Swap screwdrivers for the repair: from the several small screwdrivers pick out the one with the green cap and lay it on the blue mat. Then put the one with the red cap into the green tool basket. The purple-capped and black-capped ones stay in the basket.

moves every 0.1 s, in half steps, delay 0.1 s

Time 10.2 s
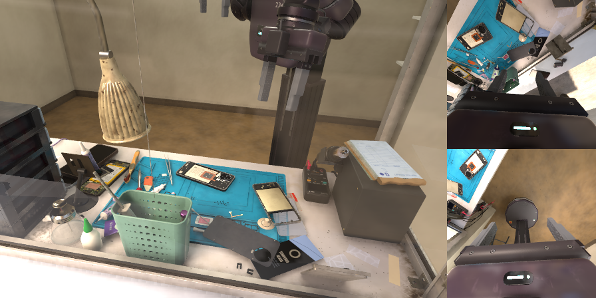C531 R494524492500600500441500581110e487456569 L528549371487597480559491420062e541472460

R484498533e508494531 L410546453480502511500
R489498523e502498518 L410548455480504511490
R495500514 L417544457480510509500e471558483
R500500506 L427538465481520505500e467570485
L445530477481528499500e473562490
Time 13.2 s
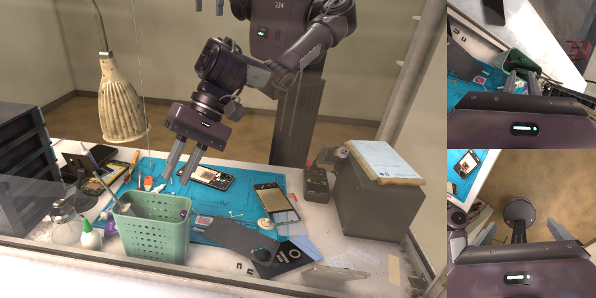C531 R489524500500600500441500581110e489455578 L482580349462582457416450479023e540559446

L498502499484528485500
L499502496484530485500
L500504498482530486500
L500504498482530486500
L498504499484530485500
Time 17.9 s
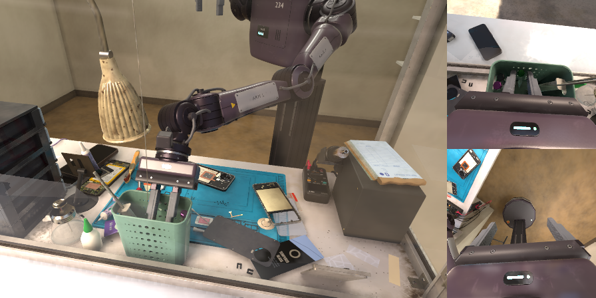C531 R490524500500600500441500581110e489455578 L475601339489573432401500516023e551558434

hold
hold
hold
hold
hold
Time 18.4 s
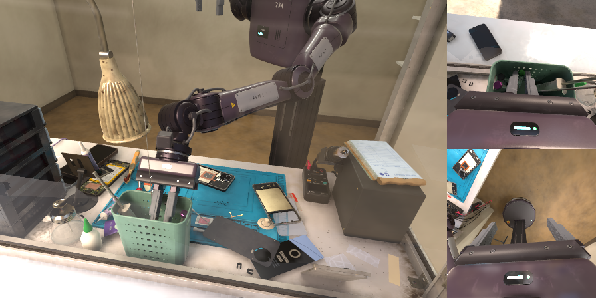C531 R490524500500600500441500581110e489455578 L475601339489573432401500516014e551558434

hold
hold
hold
hold
L505486513497506505500
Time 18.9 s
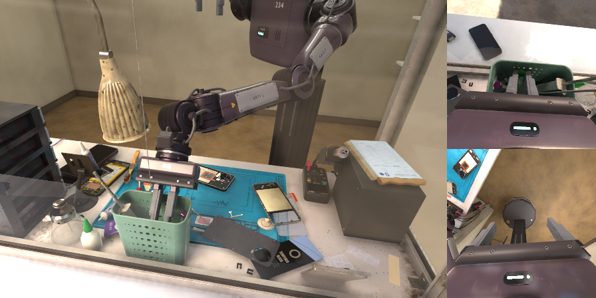C531 R490524500500600500441500581110e489455578 L475601339489573432401500516014e551558434

L508474523494514508500
L508466523490518511500
L503460520487522514500
L502456518484526512500
L506452515484530508500
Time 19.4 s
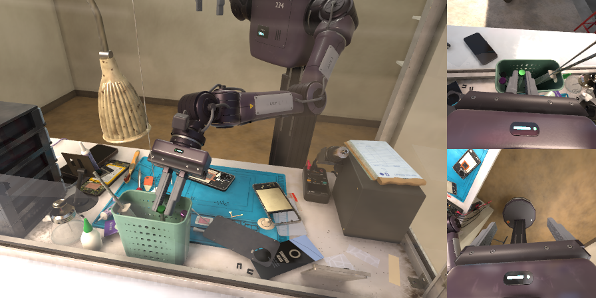C531 R490524500500600500441500581110e489455578 L476593344472565430405493532014e563569435

L512446514484532504500
L516440513485532500500
L516438513485534498500e528508497
L516440513485534498500e529500491
L516440515487534499500e524494488
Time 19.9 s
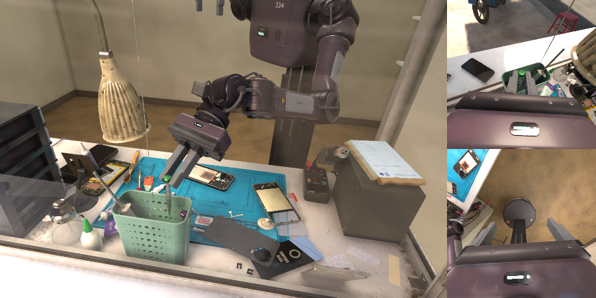C531 R490524500500600500441500581110e489455578 L479578347449554433420499560014e574576437

L517440518489532499500
L514452521499512502500
L508468525510490506500
L502484524517478508500
L501498518520472507500
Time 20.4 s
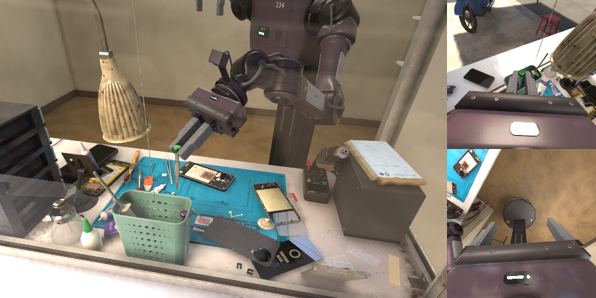C531 R490524500500600500441500581110e488455578 L483566352441552438426498568014e577576436

L501504518520468507500
L501502518518468508500
L501502518518470508500
L501502518520470505500
L501504520520470505500
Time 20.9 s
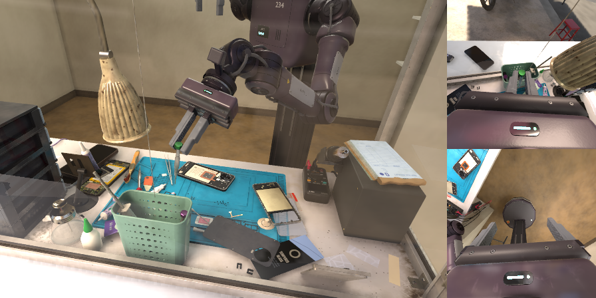C531 R490524500500600500441500581110e488455578 L483567356456561434411481542014e574576437

L501504520520470507500
L503510522522472507500
L506518523524474506500
L508528525528478505500
L510532524530480505500
